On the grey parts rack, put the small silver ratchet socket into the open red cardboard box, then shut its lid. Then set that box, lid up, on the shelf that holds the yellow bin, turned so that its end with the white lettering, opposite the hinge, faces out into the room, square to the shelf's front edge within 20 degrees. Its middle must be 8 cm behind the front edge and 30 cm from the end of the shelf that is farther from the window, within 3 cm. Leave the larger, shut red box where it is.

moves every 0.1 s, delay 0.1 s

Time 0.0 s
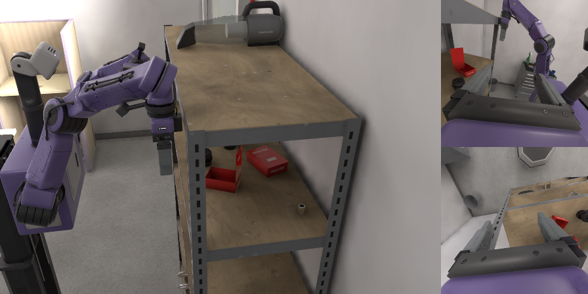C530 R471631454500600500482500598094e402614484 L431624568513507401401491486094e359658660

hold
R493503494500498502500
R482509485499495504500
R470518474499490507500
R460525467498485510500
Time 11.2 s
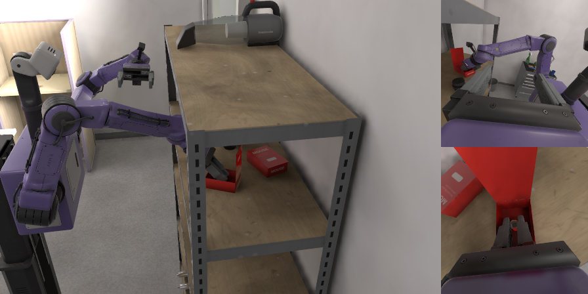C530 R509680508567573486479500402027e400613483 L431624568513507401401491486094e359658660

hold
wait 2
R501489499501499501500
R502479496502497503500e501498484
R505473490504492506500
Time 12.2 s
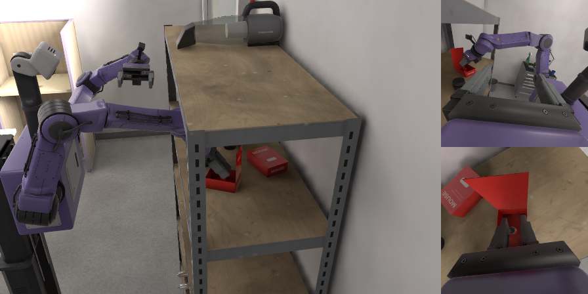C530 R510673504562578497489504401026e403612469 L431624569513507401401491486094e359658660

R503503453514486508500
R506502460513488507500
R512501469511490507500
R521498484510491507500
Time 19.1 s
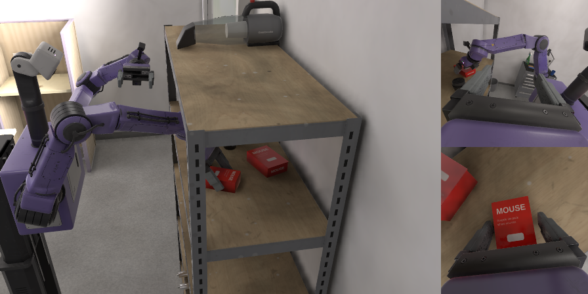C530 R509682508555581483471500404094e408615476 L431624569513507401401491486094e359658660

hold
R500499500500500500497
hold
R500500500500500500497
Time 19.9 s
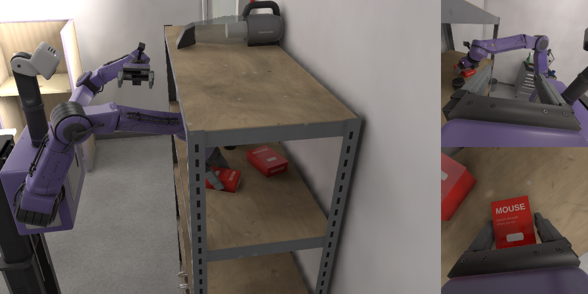C530 R508682508555582483471500404082e408615476 L431624568513507401401491486094e359658660

hold
R500500500500500500497
hold
R500500500500500500497
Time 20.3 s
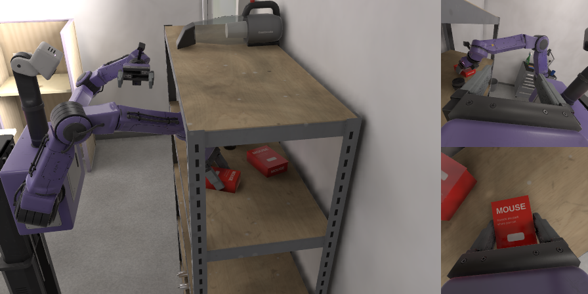C530 R508682508555582483471500404076e408615476 L431624568513507401401491486094e359658660

hold
R500500499500500500497
hold
R500499499
R500496500
R500492500
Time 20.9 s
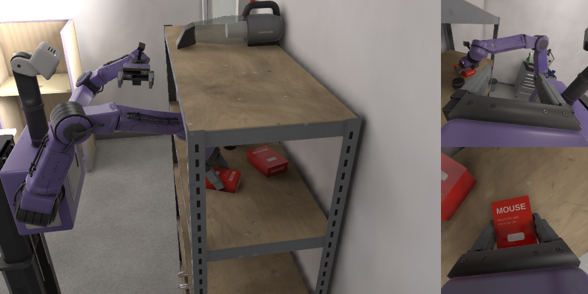C530 R508682508555582483471500404074e408615476 L431624568513507401401491486094e359658660

R500488500
R499487500
R499490500
hold
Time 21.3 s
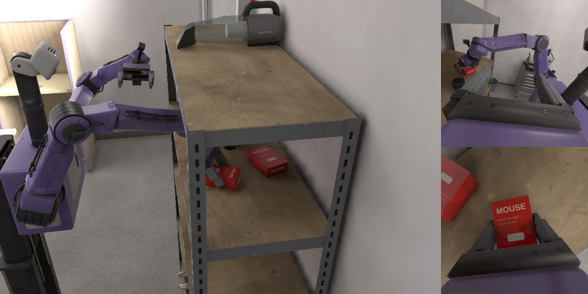C530 R508679508555582483471499404074e408615476 L431624568513507401401491486094e359658660

R500497500
hold
hold
hold
R487498501
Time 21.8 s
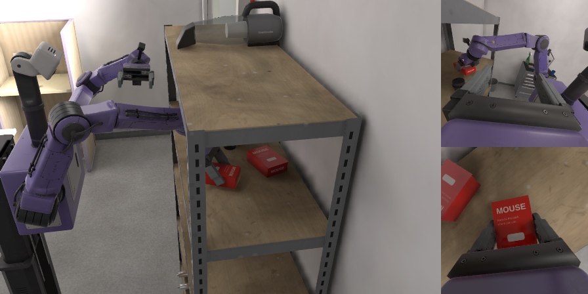C530 R509678508555582483471500404074e407615476 L431624568513507401401491486094e359658660

R472496502500499500500
R454494505500497500500
R440493506500496500500e459483478
R431494508500496500500e471490453
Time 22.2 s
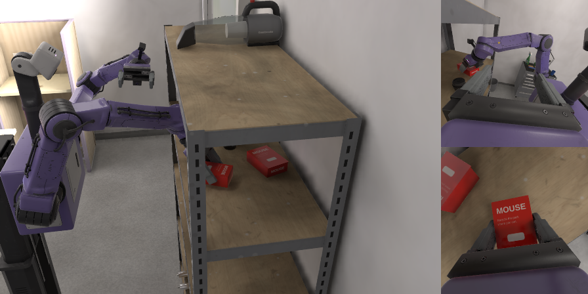C530 R500677509556581484473500404074e402612474 L431624568513507401401491486094e359658660

R427495510500495500500e486500435
R426497511500495500500e499509429
R428499512500494500500e502513439
R430505514500494500500e505513453
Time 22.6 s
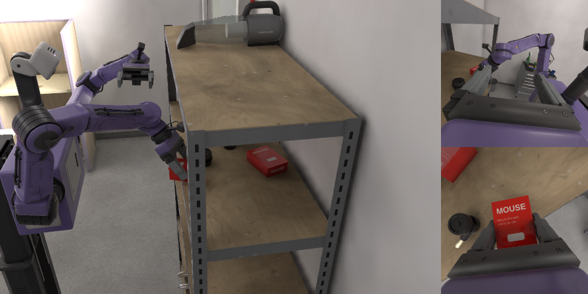C530 R480676511557581486477499403074e395611458 L430624569513507401401491486094e359658660

R433513517500494500500e511514466
R441523518500494500500e519514477
R452534518500494501500e529516487
R467547517500493501500e541520497
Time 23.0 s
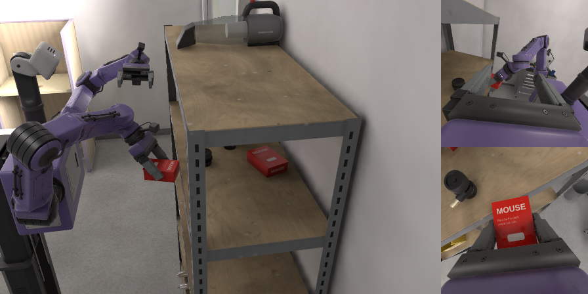C530 R457680517558581491485500401074e397615446 L430624569513507401401491486094e359658660

R480558516501493501500e550524505
R492567515501493501500e551524513
R501571514501493501500e546523520
R508573511500493501500
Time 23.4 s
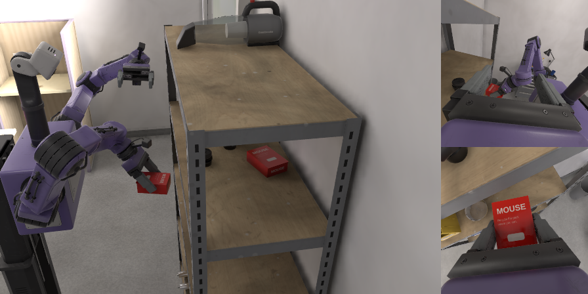C530 R451697522558581495492500400074e411621446 L431624568513507401401491486094e359658660

R513574507500493500500
R517573503500493500500
R521573498501494500500
R525572495501494500500
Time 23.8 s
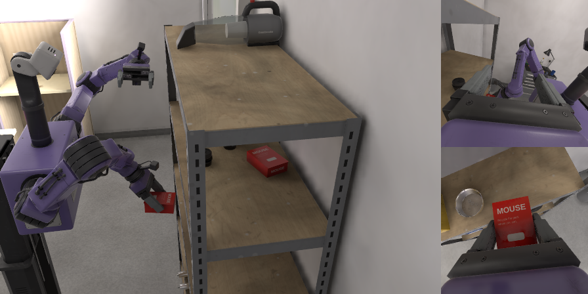C530 R455720524558581499499499400074e423628454 L431624569513507401401491486094e359658660

R529570491500493500500
R535566489500493500500
R541562487500493500500
R549555486500493500500e521536497
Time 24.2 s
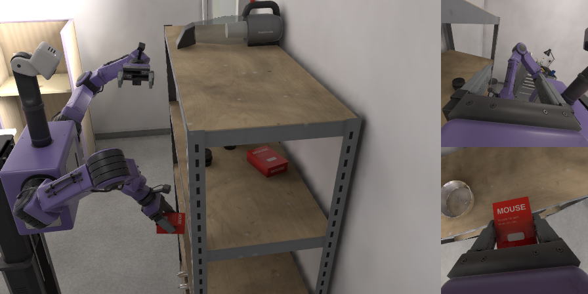C530 R464742522558581503506500400074e433639458 L431624568513507401401491486094e359658660

R554549485500494500500e517535495
R557541486500494500500e514532494
R555534487500495500500e511529494
R550526488500495499500e509525496
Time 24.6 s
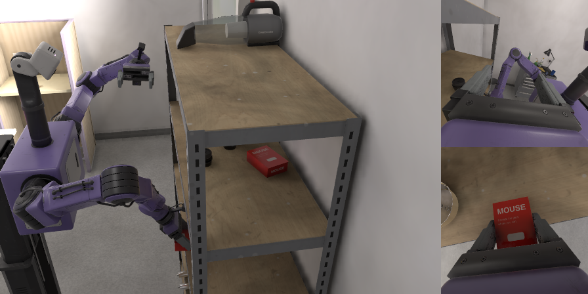C530 R480758518557582507513500401074e440650458 L431624568513507401401491486094e359658660

R543521489500496499500
R533517492500497499500
R523517494
R513516497
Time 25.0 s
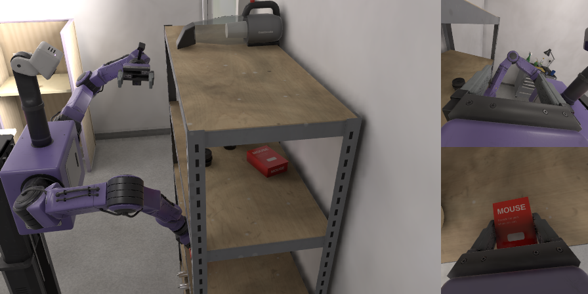C530 R493765516557582510517500401074e442657457 L431624568513507401401491486094e359658660

R506515498
R502511499
hold
hold
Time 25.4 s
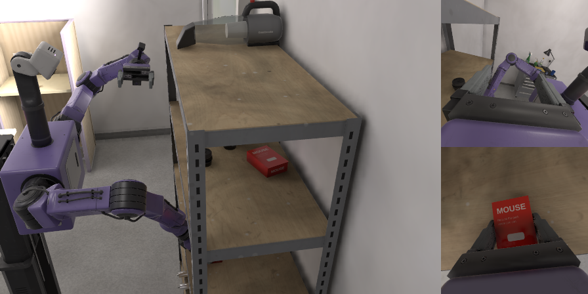C530 R495769515557581510517500401074e444661457 L431624568513507401401491486094e359658660

hold
hold
R500501500500500500520
hold
R500500500
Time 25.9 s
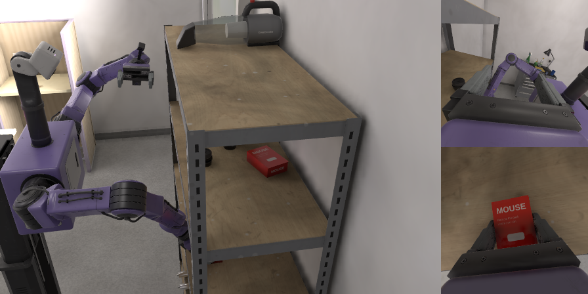C530 R495769515557581510517500401081e444662457 L431624568513507401401491486094e359658660

hold
R498498499
R489495498
R477490495
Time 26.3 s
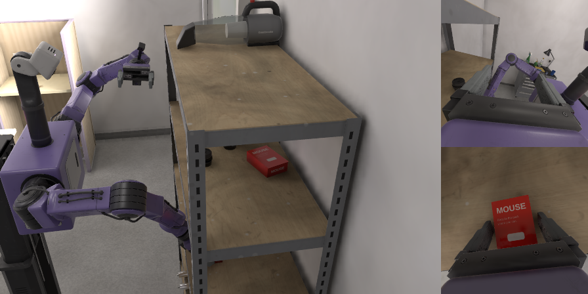C530 R495769515557581510517500401094e444662457 L431624568513507401401491486094e359658660

R462485493
R451481491
R446480491
R446480491e489479488
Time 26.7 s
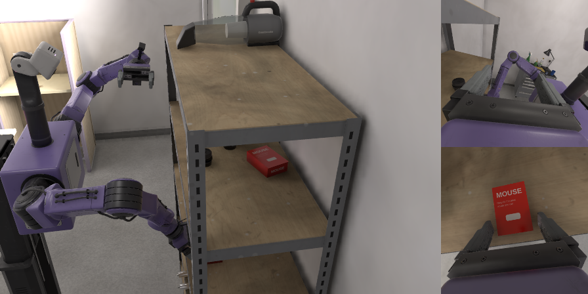C530 R484765513557581510517500401094e442658453 L431624568513507401401491486094e359658660

R451482492e490481491
R457485493500500501500e491482494
R465488494
R473491495
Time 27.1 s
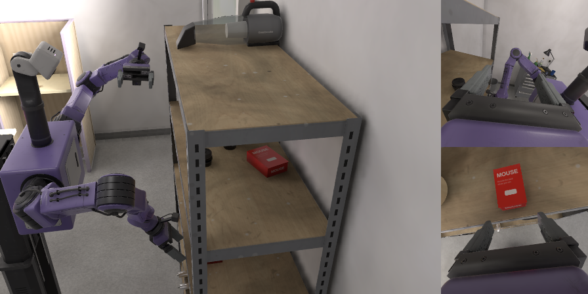C530 R468759510557581510517500401094e438652450 L431624568513507401401491486094e359658660

R482494496
R489496498
hold
hold
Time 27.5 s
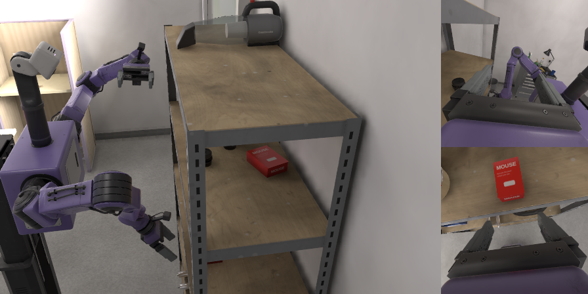C530 R462757509557582510517500401094e437649448 L431624568513507401401491486094e359658660

R499500500
hold
hold
hold
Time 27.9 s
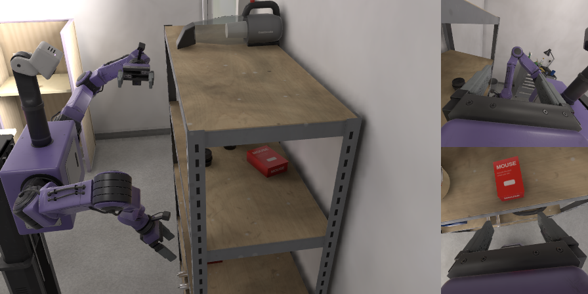C530 R462757509557582510517500401094e437649448 L431624568513507401401491486094e359658660

hold
hold
hold
hold
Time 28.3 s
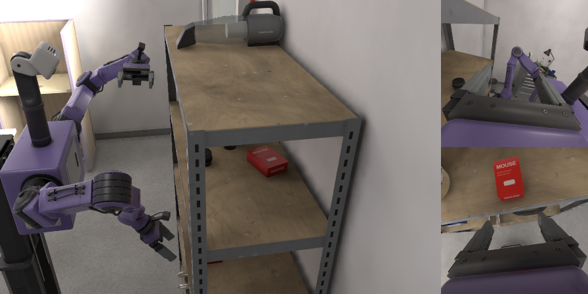C530 R462757509557582510517500401094e437649448 L431624568513507401401491486094e359658660

done
